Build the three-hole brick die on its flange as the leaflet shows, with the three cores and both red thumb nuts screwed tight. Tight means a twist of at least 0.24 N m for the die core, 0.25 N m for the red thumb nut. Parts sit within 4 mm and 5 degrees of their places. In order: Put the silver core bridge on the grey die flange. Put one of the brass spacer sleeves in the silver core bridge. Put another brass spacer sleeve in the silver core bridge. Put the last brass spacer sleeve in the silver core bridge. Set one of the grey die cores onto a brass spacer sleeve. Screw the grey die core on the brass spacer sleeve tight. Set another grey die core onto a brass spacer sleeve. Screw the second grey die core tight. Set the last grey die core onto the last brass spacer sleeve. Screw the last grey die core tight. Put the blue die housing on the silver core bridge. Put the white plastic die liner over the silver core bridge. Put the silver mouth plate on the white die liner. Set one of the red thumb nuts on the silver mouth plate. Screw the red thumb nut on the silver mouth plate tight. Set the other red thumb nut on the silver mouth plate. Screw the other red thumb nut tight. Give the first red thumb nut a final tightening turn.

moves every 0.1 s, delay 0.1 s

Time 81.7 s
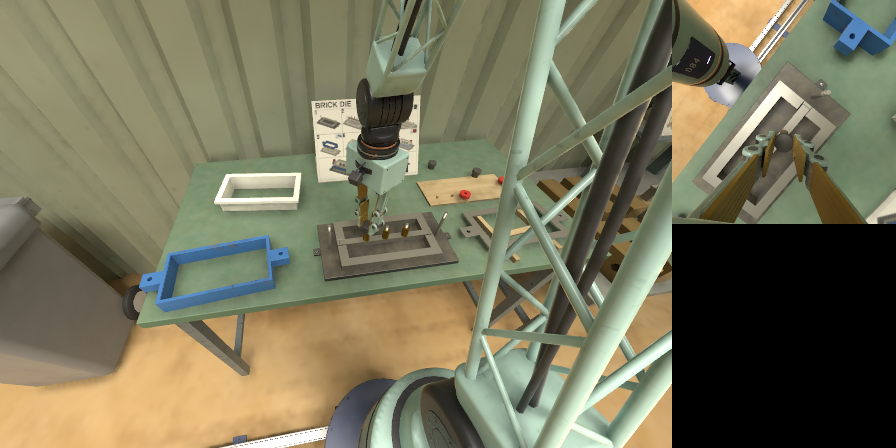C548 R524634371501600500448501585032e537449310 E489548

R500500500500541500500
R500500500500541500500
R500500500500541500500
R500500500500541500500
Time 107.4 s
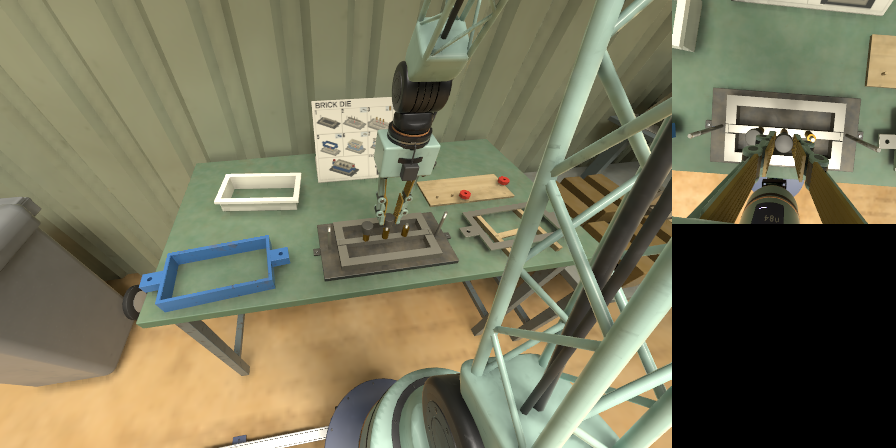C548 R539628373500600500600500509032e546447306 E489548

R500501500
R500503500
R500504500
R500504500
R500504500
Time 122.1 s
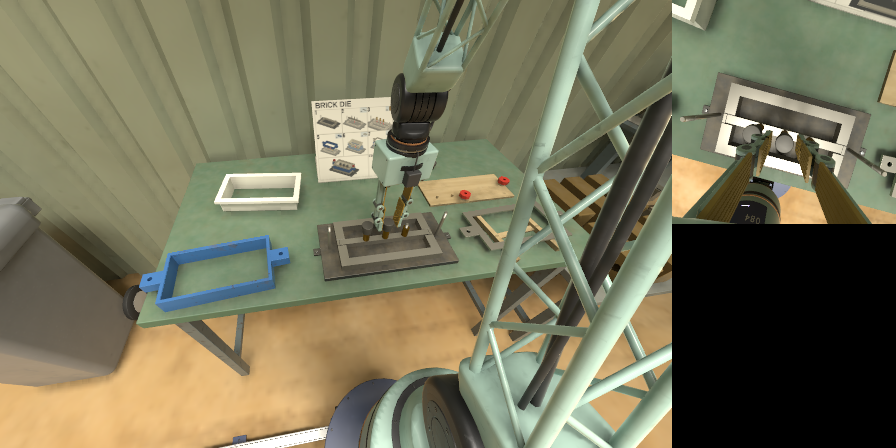C548 R539633373499600500590501543046e545449311 E489548

R501500500500459500500
R500500500500459500500
R500500500500459500500
R500500500501459500500
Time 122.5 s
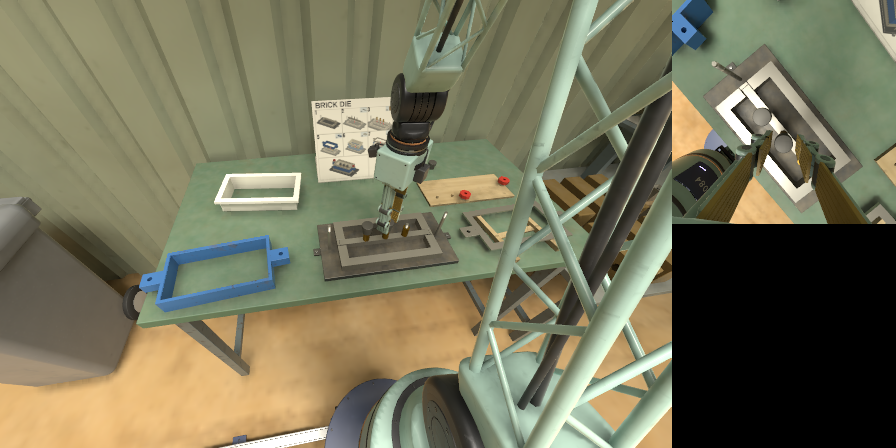C548 R539633373499600499549501587046e545449311 E489548

R500500500500459500500
R500500499500460500500
R500500500500460500500
R500500500500459500500
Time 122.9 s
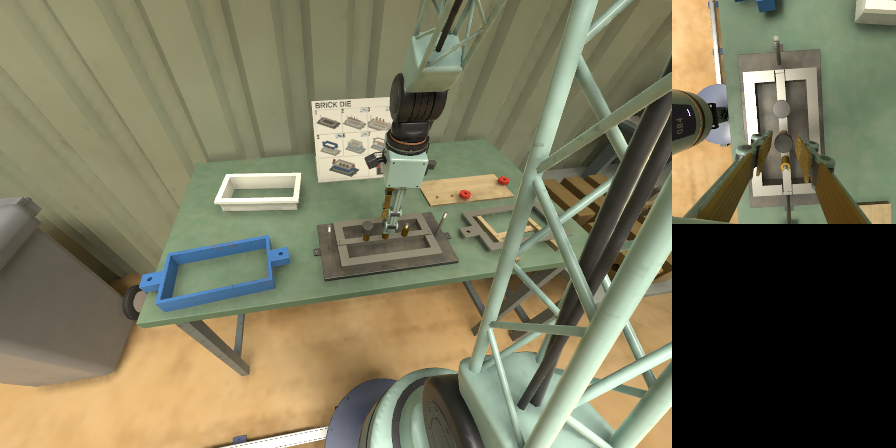C548 R539633373500600499490501599046e545449311 E489548

R500500500500459500500
R500500500500459500500
R500500500500460500500
R500500500500460500500
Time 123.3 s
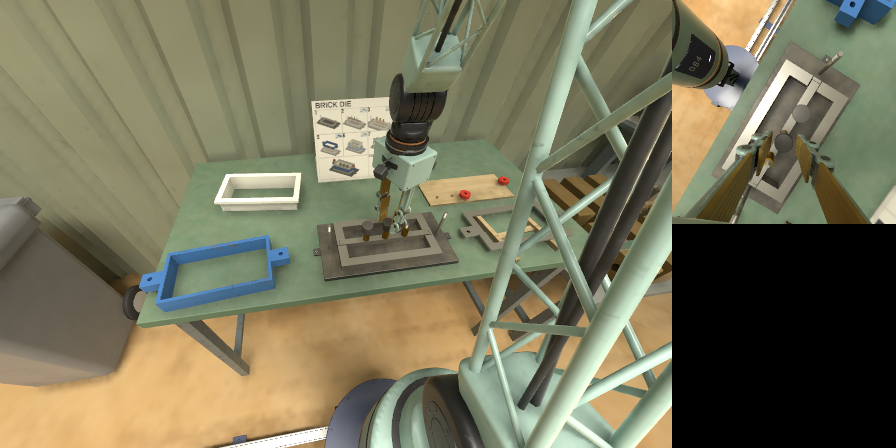C548 R539633373500600499434501575046e545449311 E489548

R500500500500459500500
R500500500500459500500
R500500500500462500475
R500500500500477500500
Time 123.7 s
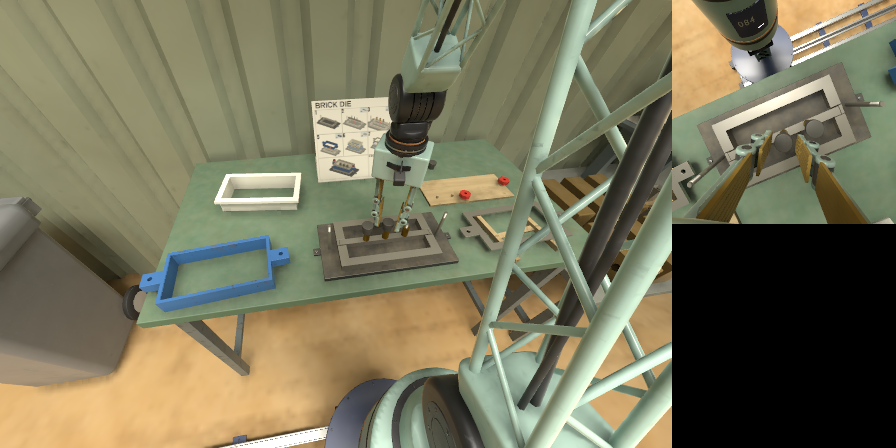C548 R539633373501600500403501524046e545449311 E489548

R500500500500495500500
R500500500500517500500
R500500500500534500500
R500500500500542500500
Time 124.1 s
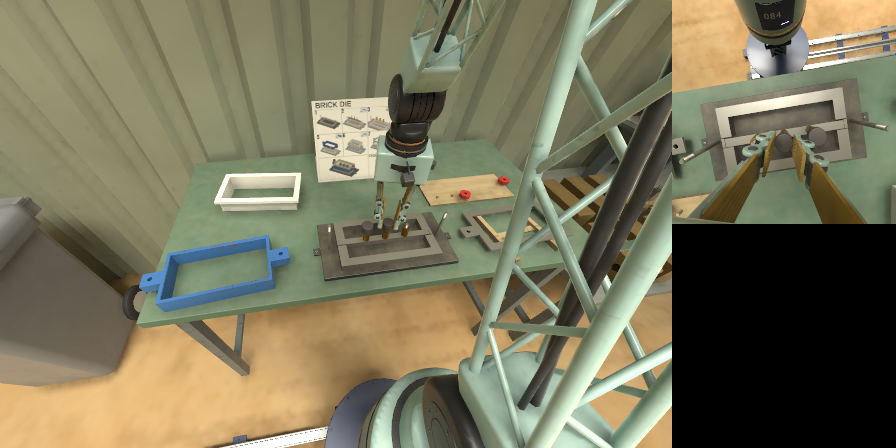C548 R539633373501600499404501527032e545449311 E489548

R500500500500543500500
R500500500500541500500
R500500500500541500500
R500500500500541500500
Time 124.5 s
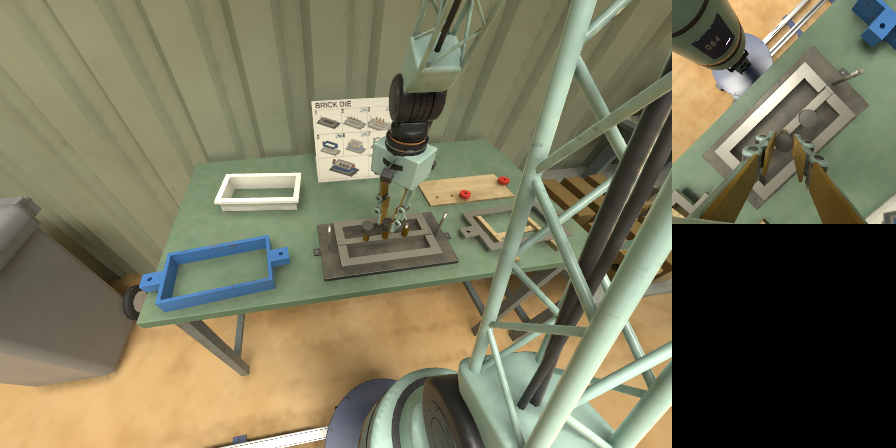C548 R539633373500600499438501579032e545449311 E489548

R500500500500541500500
R499500500500541500500
R499500501500541500500
R499500501500541500500
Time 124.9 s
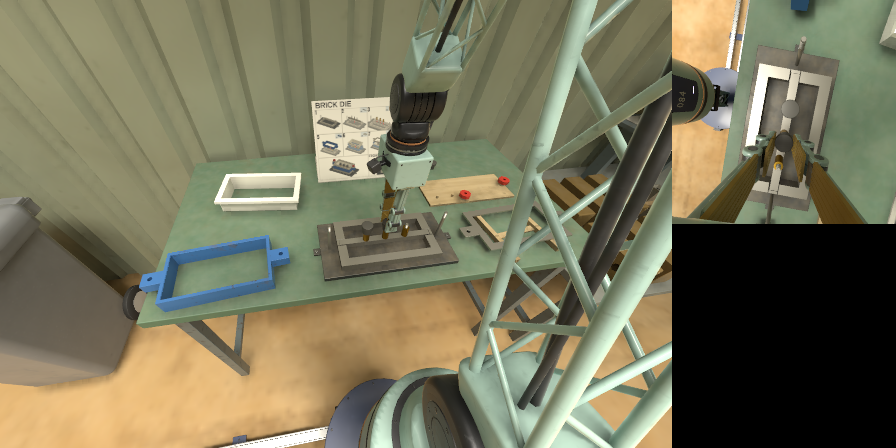C548 R539633373500600499495501600032e545449311 E489548

R500500501500541500500
R500500500501541500500
R500500501501541500500
R499500501500541500500
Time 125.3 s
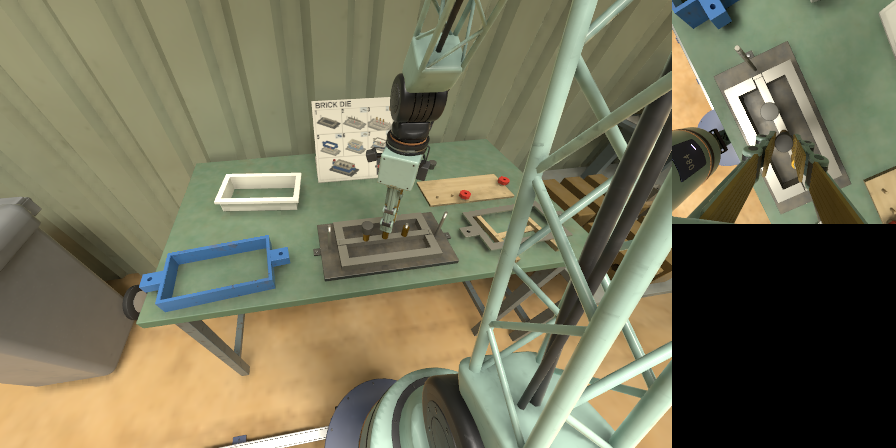C548 R540634373500600500554501584032e545449311 E489548

R499500501500541500500
R499500501501541500500
R500500501501541500500
R500500501500541500500
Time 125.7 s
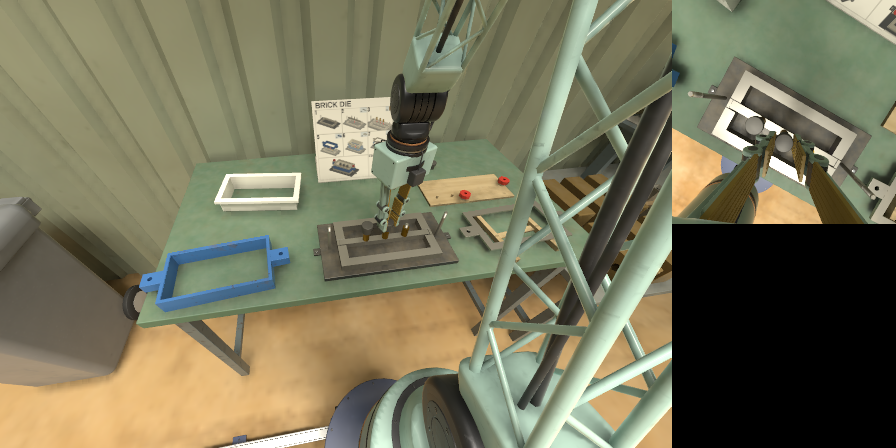C548 R539634373499600500593501537032e545449311 E489548

R500500501500541500500
R500500501500541500500
R500500501500541500500
R500500501500541500500
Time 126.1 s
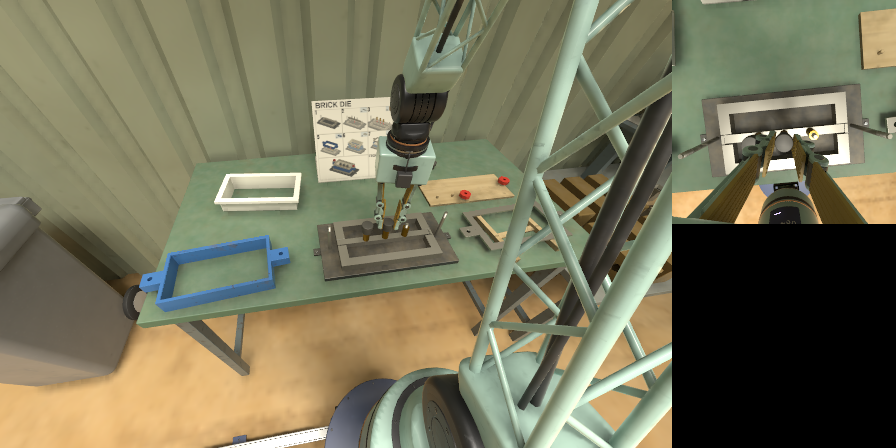C548 R539634373500600500597500477032e545449311 E489548

R500500501501541500500
R500501500501541500500
R500501501500541500500
R500500501500541501500
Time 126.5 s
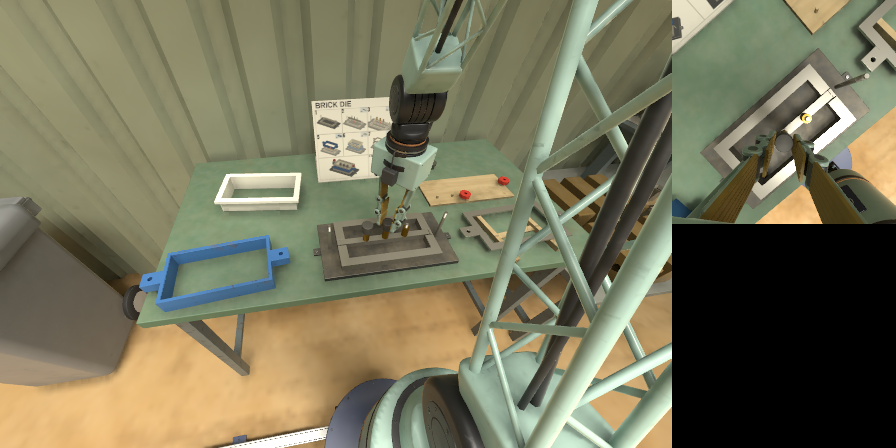C548 R539634373500600500566500425032e545449311 E489548

R500500501500541501500
R500501500501541500500
R500501501501541500500
R500501501500541500500
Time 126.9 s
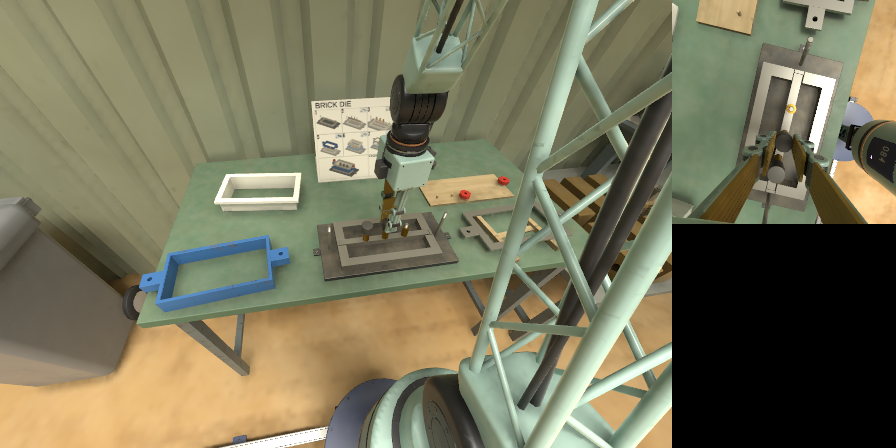C548 R539634373500600500510500400032e545449311 E489548

R500500501500541500500
R500501501500541500500
R500501500501541500500
R500501500501541500500
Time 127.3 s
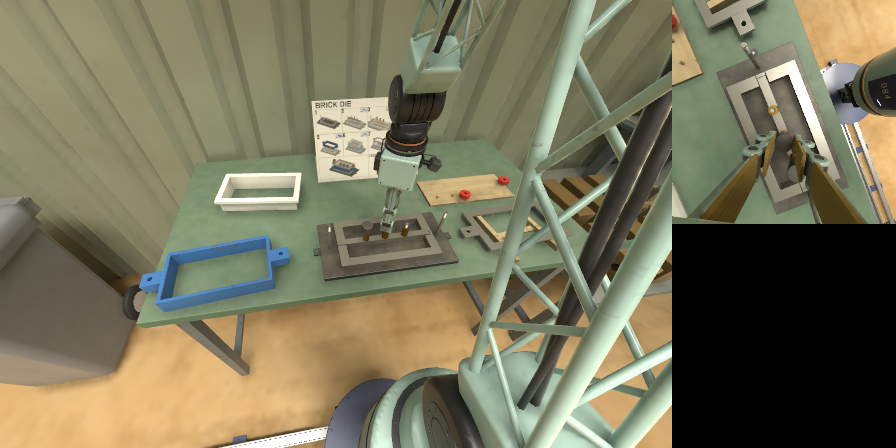C548 R539634373500600500450500413032e545449311 E489548

R500501500500541500500
R500501501500541500500
R500501501500535500500
R500501500500519500500
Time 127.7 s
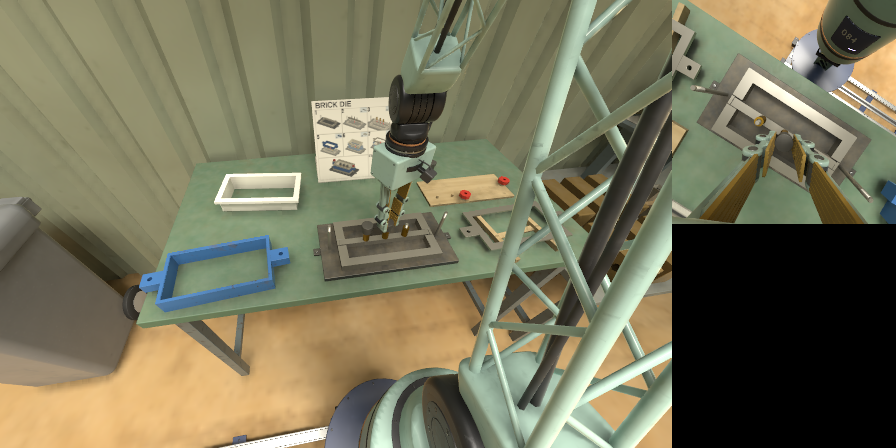C548 R539634373501600500410501457032e545449311 E489548

hold
hold
R500500500500499500514
R500500500500496500500
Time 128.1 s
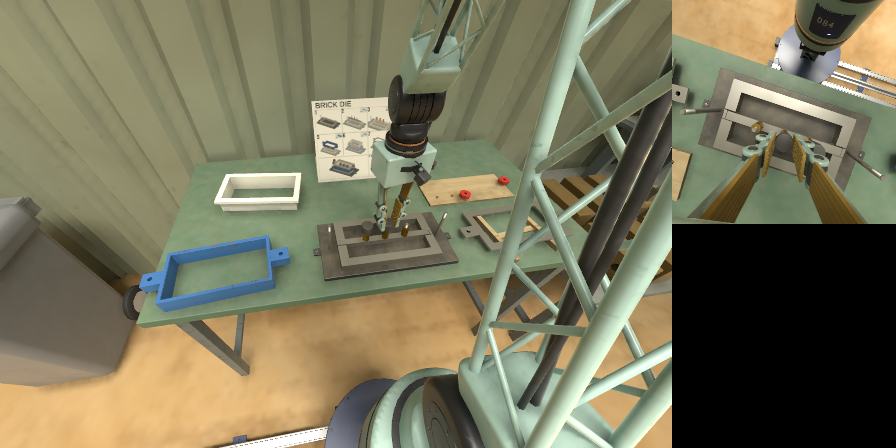C548 R539634373501600500406501467032e545449311 E489548

R500500500500482500500
R500500500500468500500
R500500500500460500500
R500500500500458500500
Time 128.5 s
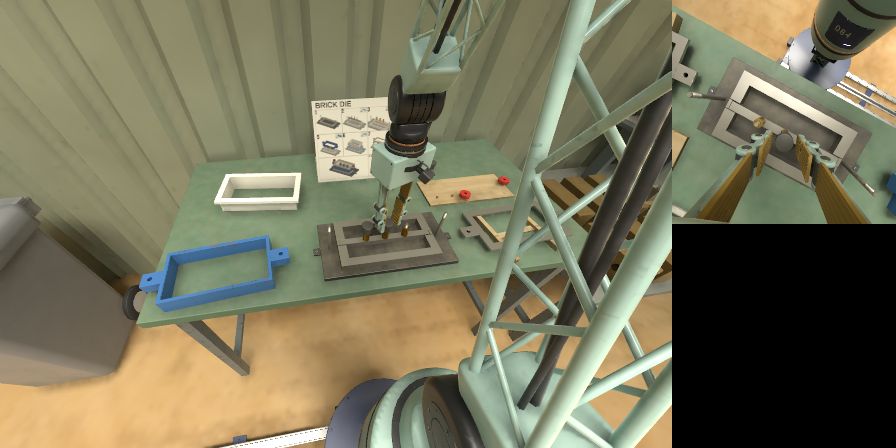C548 R539634373501600500421501438046e545449311 E489548

R500500500500459500500
R500500500500459500500
R500500500500459500500
R500500500500459500500
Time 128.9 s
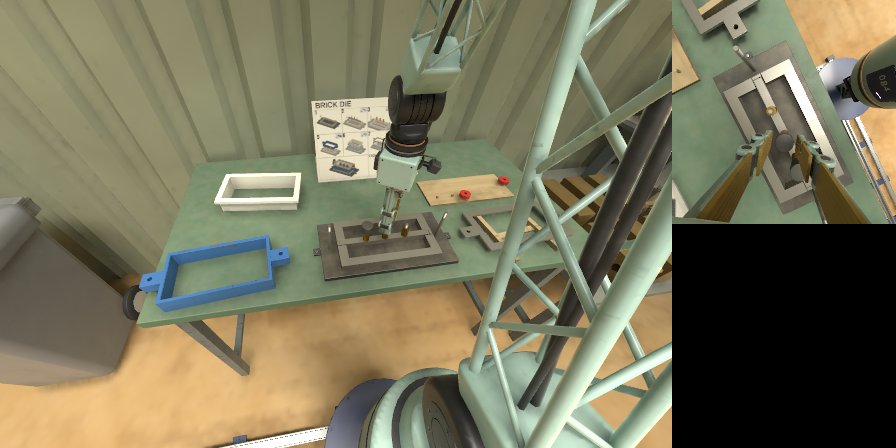C548 R539634373501600501472501404046e545449311 E489548

R500500500500459500500
R500500500500459500500
R500500500500459500500
R500500500500459500500
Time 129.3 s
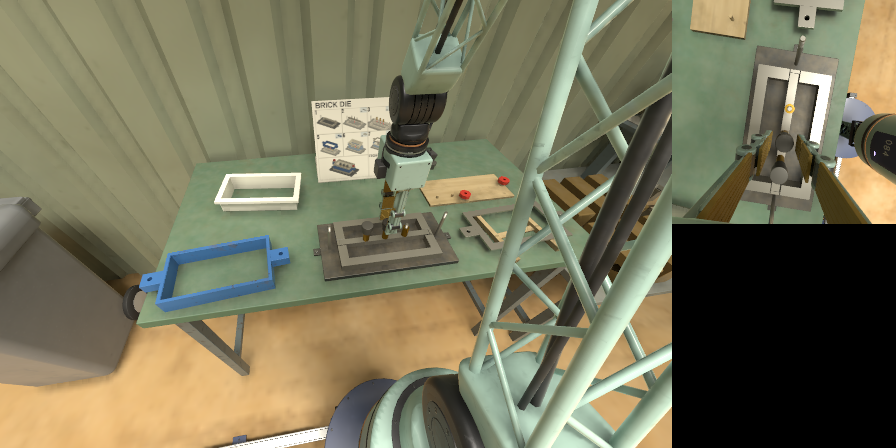C548 R539634373500600501533501406046e545449311 E489548

R500500500500459500500
R500500500500460500500
R500500500500459500500
R500501500499459500500
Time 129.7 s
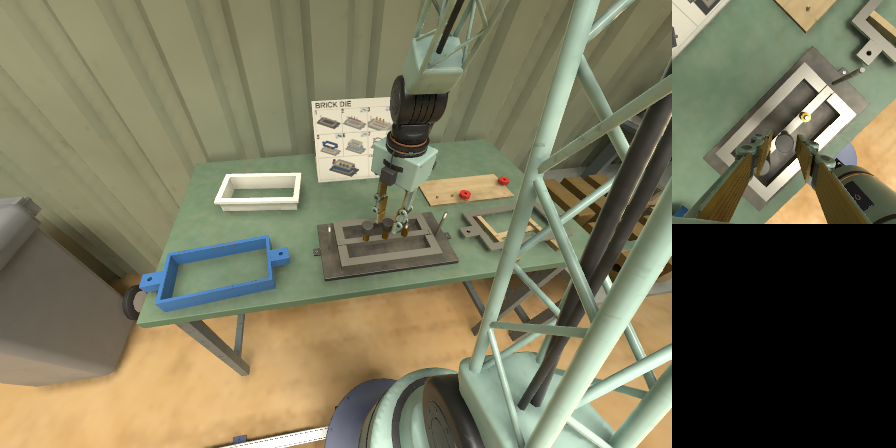C548 R539634373500600501581501442046e545449311 E489548

R500501500499459500500
R500500501500459500500
R501499500501459500500
R501500500500459500500
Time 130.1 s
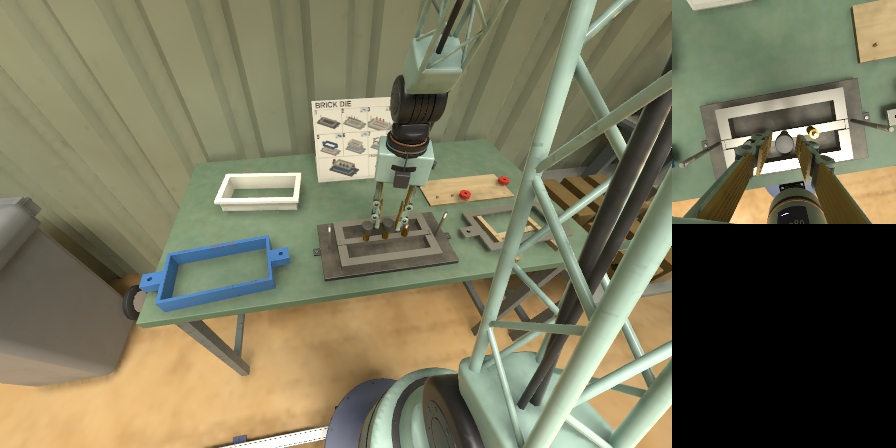C548 R539634374499600500600501500046e545449311 E489548

R500500500500459500500
R500500500500459500500
R500500499500459500500
R500500500500459500500
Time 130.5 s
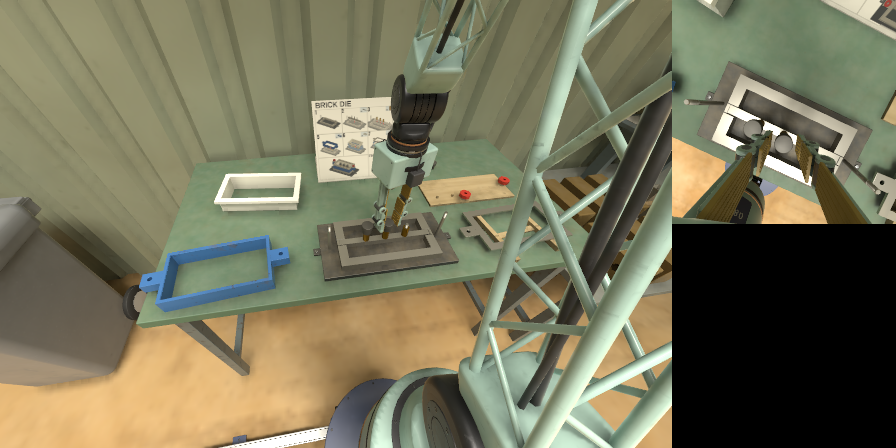C548 R539634373499600500582501558046e545449312 E489548

R500500500500459500500
R500500500500459500500
R500500500500459500500
R500500500500459500500
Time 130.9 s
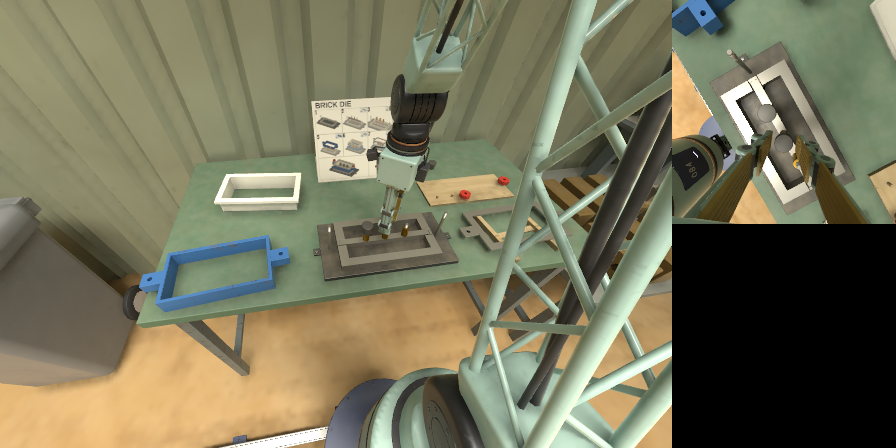C548 R539634373499600499533501594046e545449312 E489548

R500500500501460500500
R500500500501460500500
R500500500500459500500
R500500500500459500500
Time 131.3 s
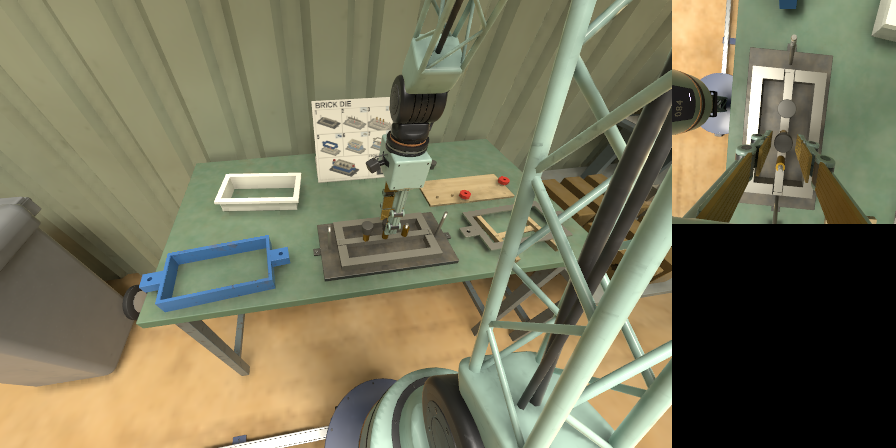C548 R539634373500600500473500596046e545449312 E489548

R500500500500459500500
R500499499500459500500
R500500501500459500500
R500501501500459500500
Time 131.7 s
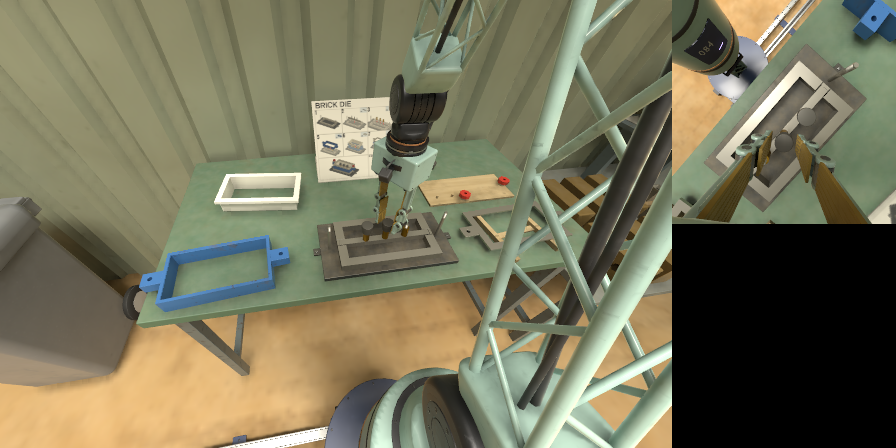C548 R539634373500600500422500563046e545449311 E489548

R500500500500459500500
R500500500500464500475
R500500500500480500500
R500500500500500500500
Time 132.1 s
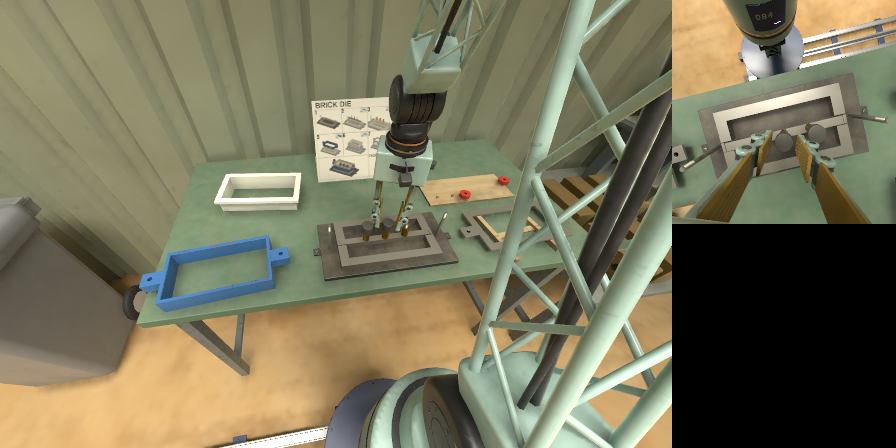C548 R539634374500600500401500512046e545449312 E489548

R500500499500522500500
R500500500500536500500
R500500500500541500500
R500500500500542500500
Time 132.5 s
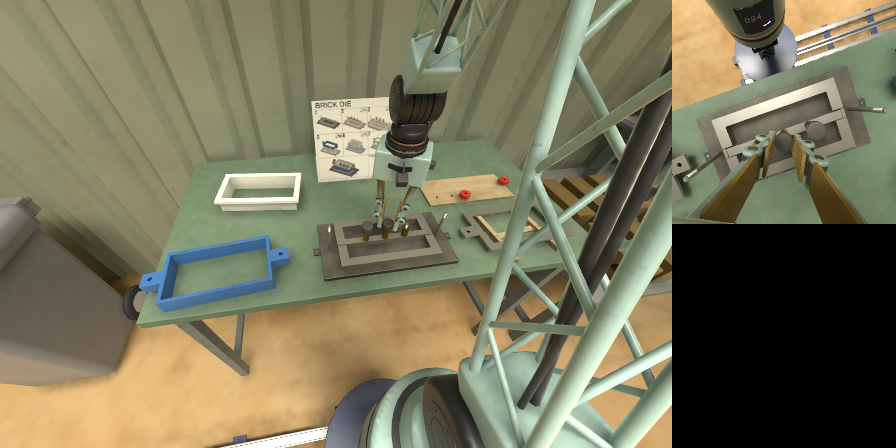C548 R539634373500600500411500546032e545449312 E489548

R499500500500542500500
R499500500500541500500
R499500500500541500500
R499500500500541500500
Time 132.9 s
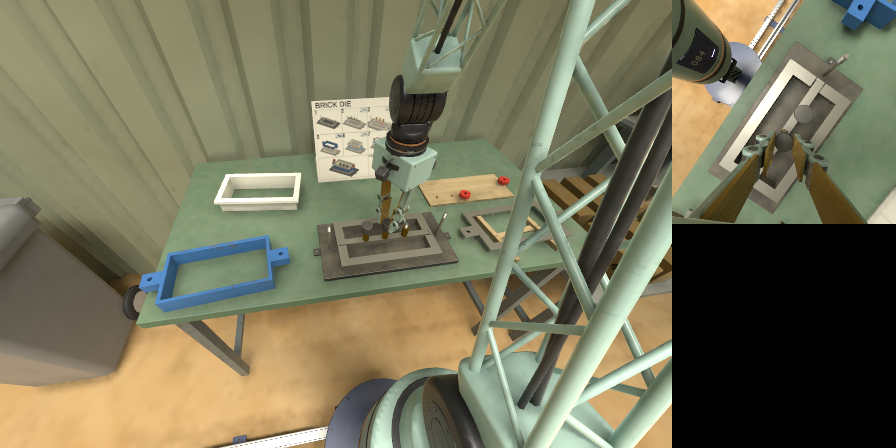C548 R540634373500600500454501589032e545449312 E489548

R499500500500541500500
R499500500500541500500
R499500501500541500500
R499500501500541500500
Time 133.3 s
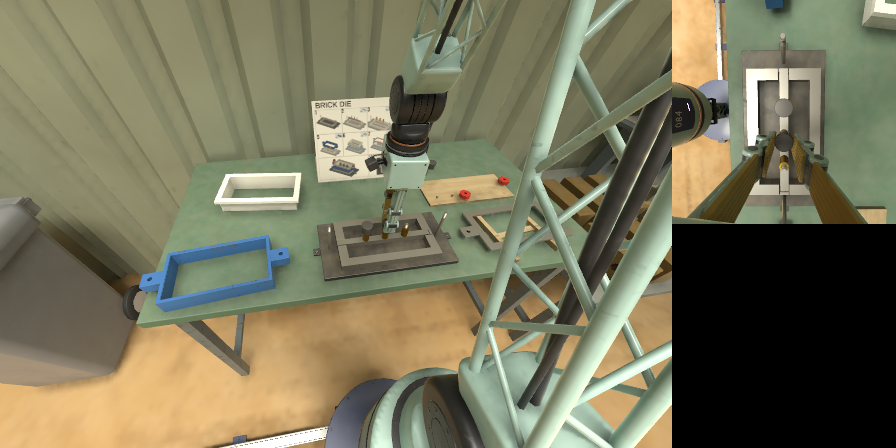C548 R540634373500600500515500599032e545449312 E489548

R499500501500541500500
R499500501501541500500
R499500501501541500500
R499500501501541500500
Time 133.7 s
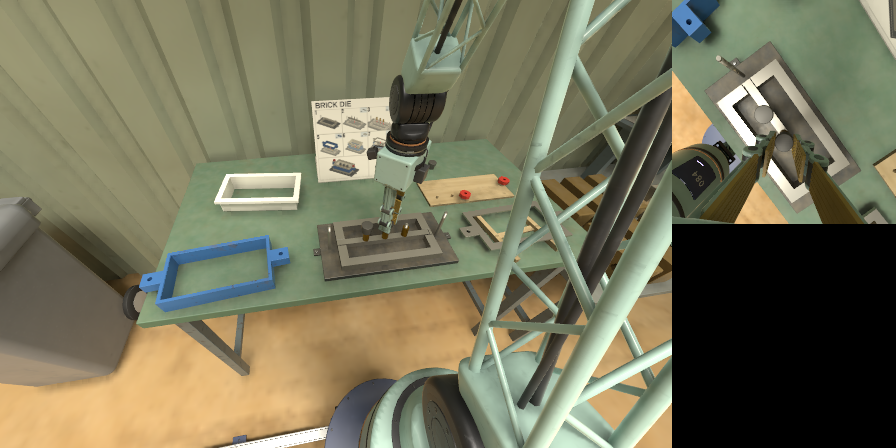C548 R539634373500600499569501572032e545449312 E489548

R499500501501541500500
R500500501501541500500
R500500502501541500500
R500500502501541500500
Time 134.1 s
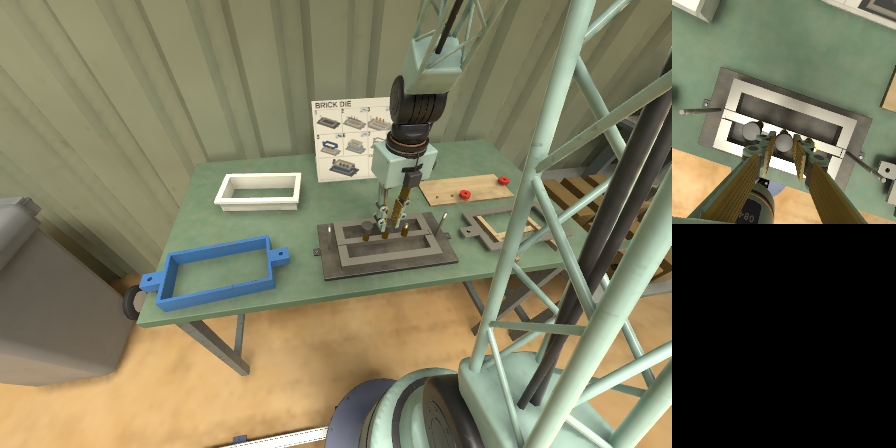C548 R539634373500600500598500519032e545449311 E489548

R500500502500541500500
R500500502501541500500
R500500501501541500500
R501500501501541501500
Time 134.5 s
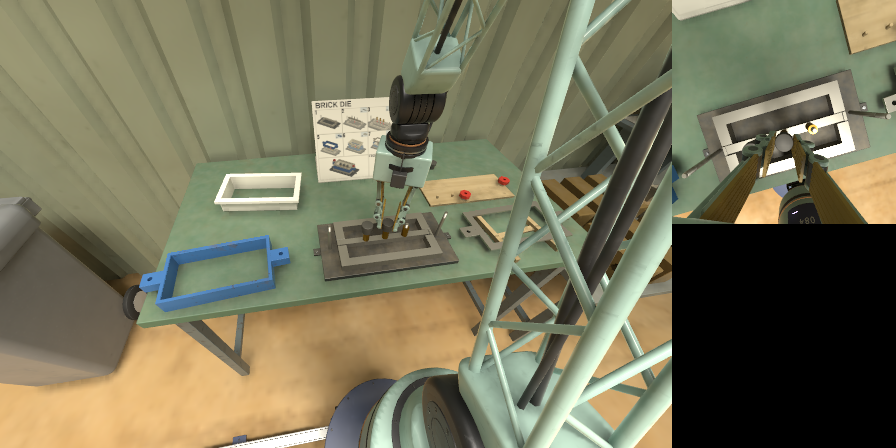C548 R539634373500600500591500459032e545449311 E489548

R501500501501541501500
R501500502500541500500
R500500502500541500500
R501500501500541500500
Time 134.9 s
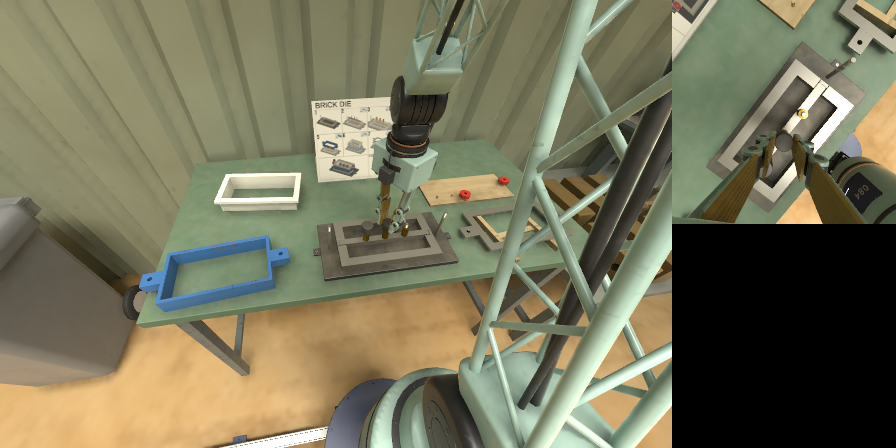C548 R539634373500600500550500414032e545449312 E489548

R501500501501541500500
R501500501501541500500
R501500501500541500500
R500500501500541500500
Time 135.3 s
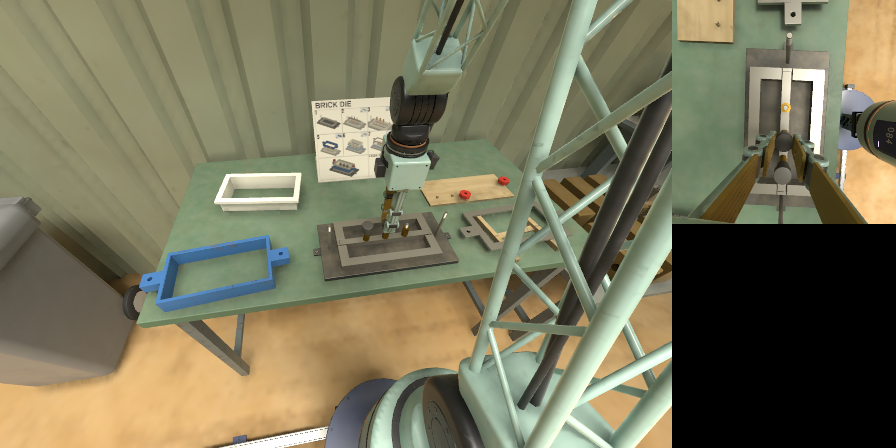C548 R539634373500600500491500400032e545449311 E489548

R500500500500541500500
R500500500500541500500
R500500500500541500500
R500500500500541500500
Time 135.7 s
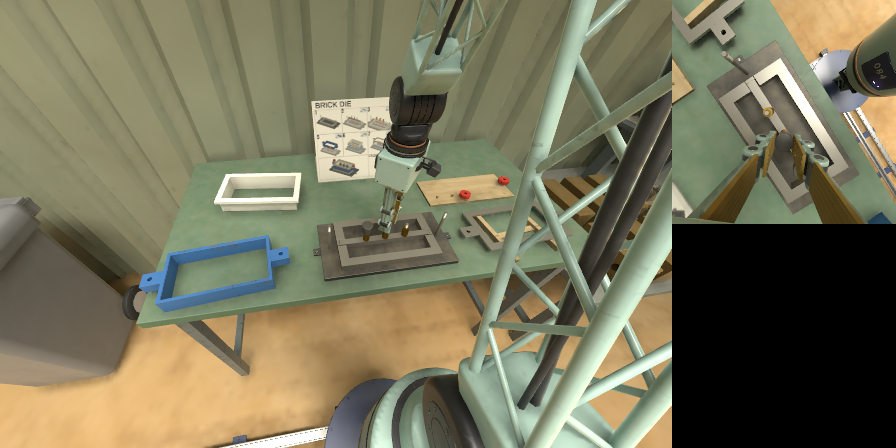C548 R539634373500600501435501424032e545449311 E489548

R500500500500541500500
R500500500500532500500
R500500500500515500500
hold
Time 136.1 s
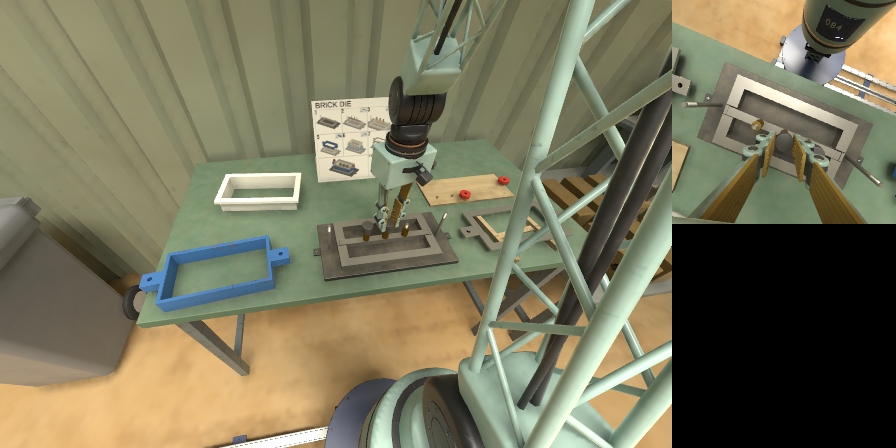C548 R539634373501600500406501466032e545449312 E489548

hold
R500500500500499500514
R500500500500496500500
R500500500500482500500
R500500500500467500500
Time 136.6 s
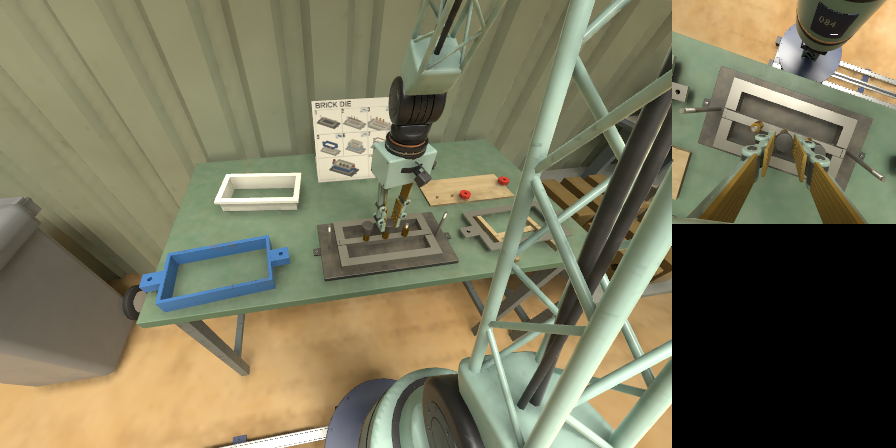C548 R539634373501600500408501462045e545449312 E489548

R500500500500460500500
R500500500500459500500
R500500500500459500500
R500500500500459500500
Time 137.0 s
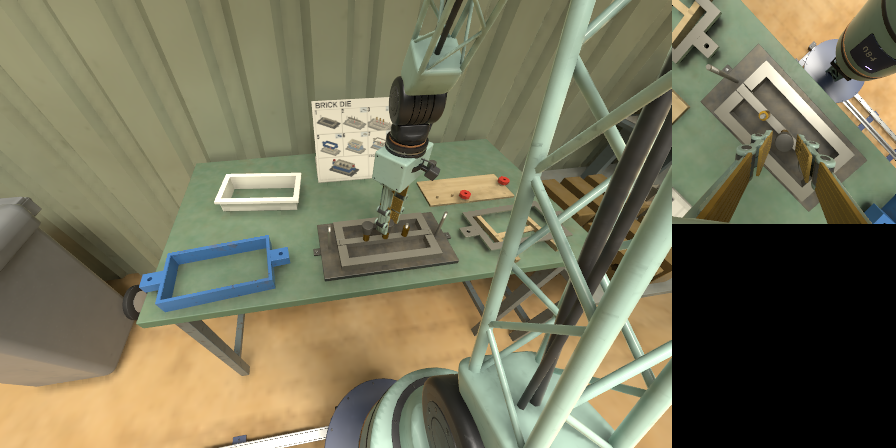C548 R539634373500600501445501417046e545449311 E489548

R500500500500460500500
R500500500500460500500
R500500500500460500500
R500500500500459500500
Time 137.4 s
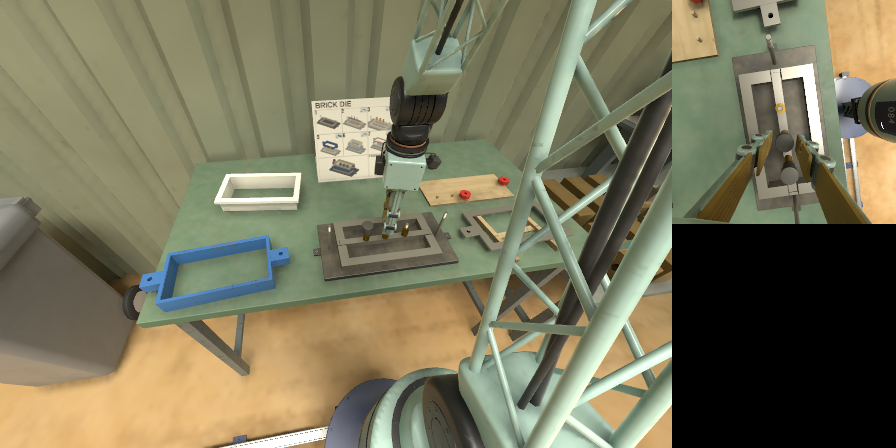C548 R539634373500600501502501400046e545449311 E489548

R500500500500459500500
R500500500500460500500
R500500500500460500500
R500500500500460500500
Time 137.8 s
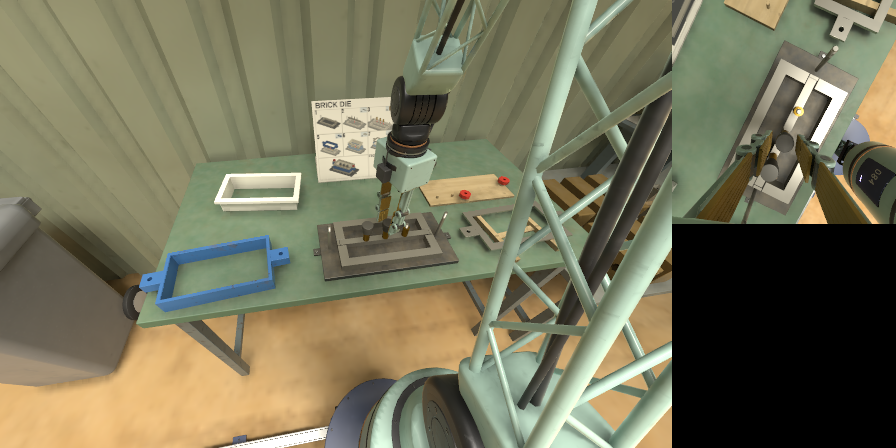C548 R539634373499600500559501419046e545449311 E489548

R500500500500460500500
R500500500500460499500
R500500500500460499500
R500500500500459500500
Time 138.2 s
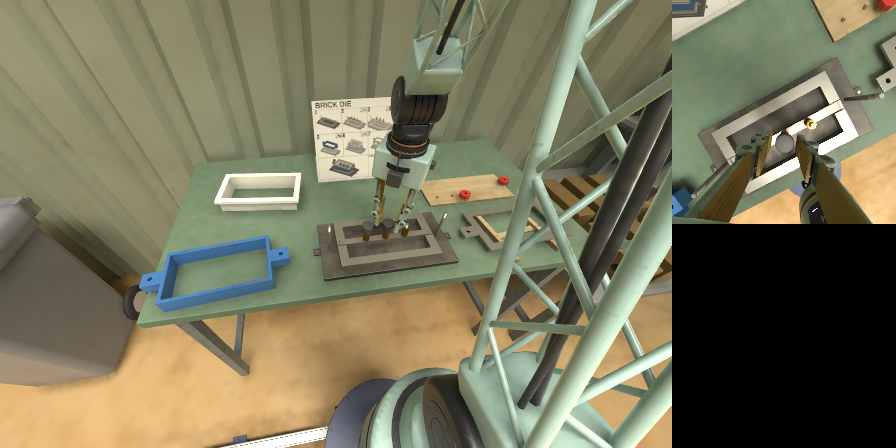C548 R539634373500600500595500467046e545449312 E489548

R500500500500459500500
R500500500500460500500
R500500500500460500500
R500500500500459500500
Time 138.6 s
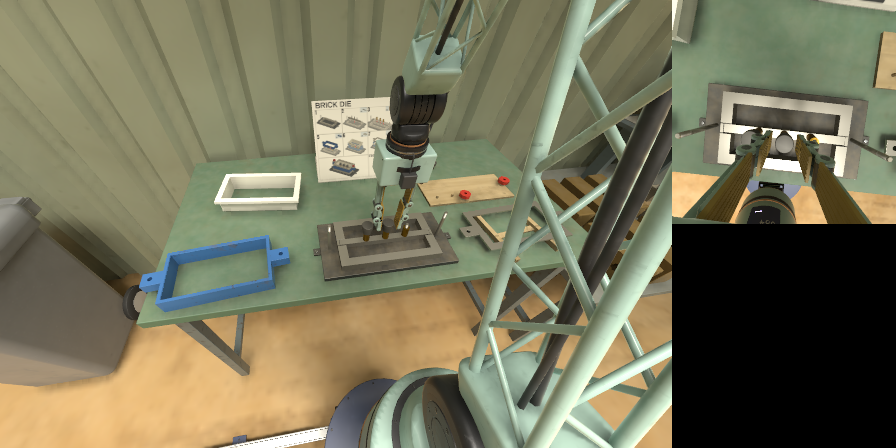C548 R539634373500600500596500528046e545449312 E489548

R500500500500459500500
R500500500500460500500
R500500500500460500500
R500500500500460500500
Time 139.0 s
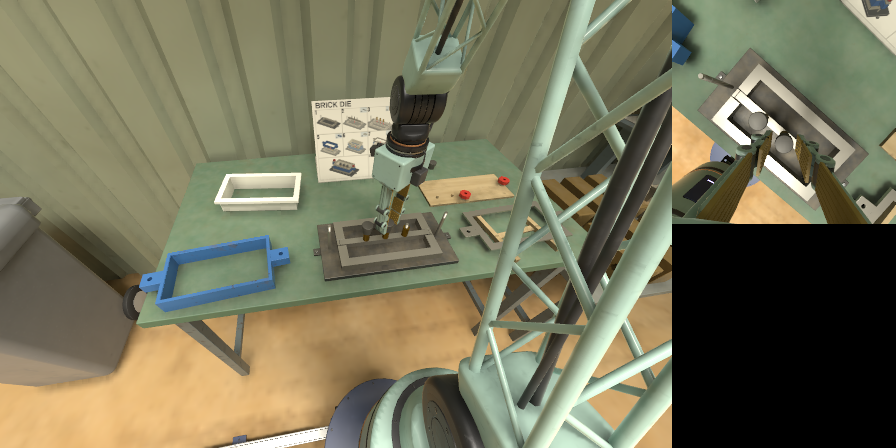C548 R539634373500600500563501578046e545449312 E489548

R500500500500460500500
R500500500500460500500
R500500500500459500500
R500500500500459500500
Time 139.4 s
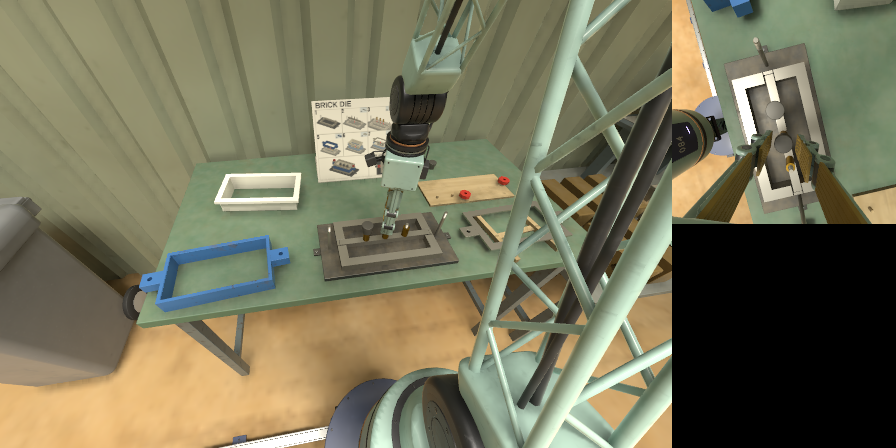C548 R539634373500600499507501600046e545449312 E489548

R500500500500460500500
R500500500500460500500
R500500500500460500500
R500500500500460500500
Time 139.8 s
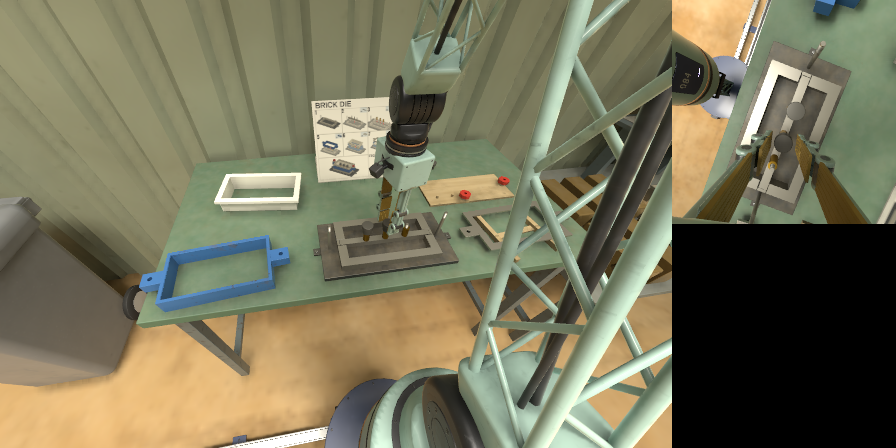C548 R539634373500600499449501586046e545449312 E489548

R500500500500459500500
R500500500500459500500
R500500500500460500500
R500500500500466500475
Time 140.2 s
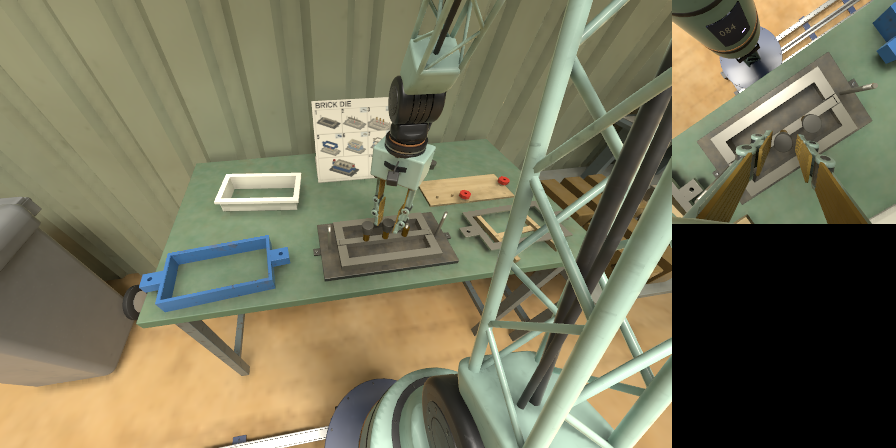C548 R539634373500600499409501541046e545449312 E489548

R500500500500482500500
R500500500500502500500
R500500500500522500500
R500500500500535500500
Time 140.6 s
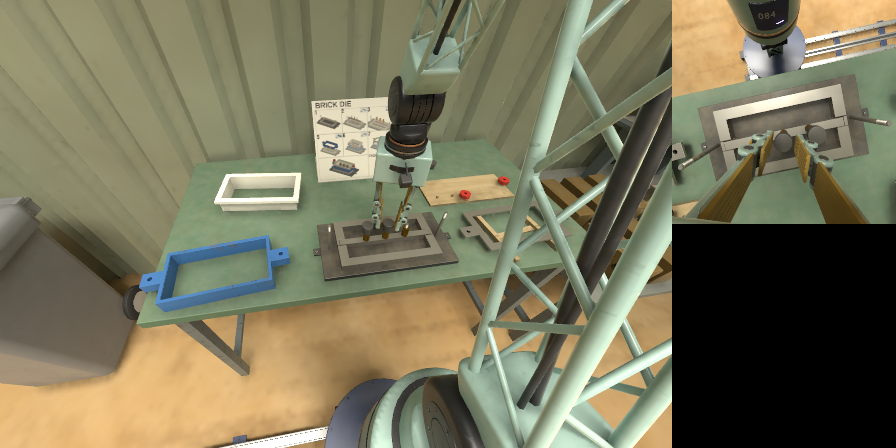C548 R539634373501600500403501526033e545449312 E489548

R500500500500541500500
R500500500500542500500
R500500500500542500500
R500500500500542500500
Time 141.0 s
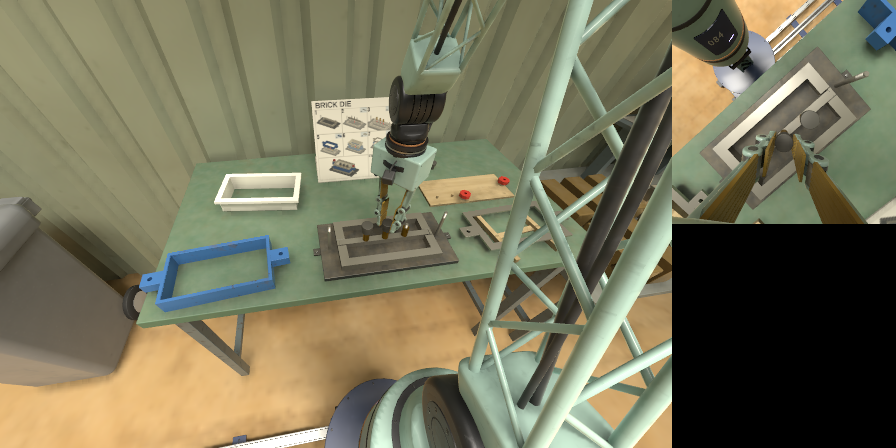C548 R539634373500600499435501576032e545449312 E489548

R499500500500541500500
R499500500500541500500
R499500500500542500500
R499500501500542500500
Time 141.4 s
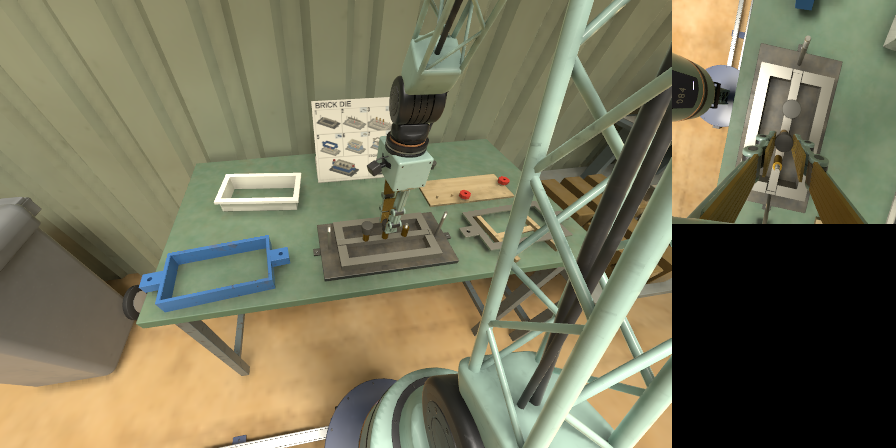C548 R539634373500600499492501600032e545449312 E489548

R499500501500541500500
R499500501500541500500
R499500501501541500500
R499500501501541500500
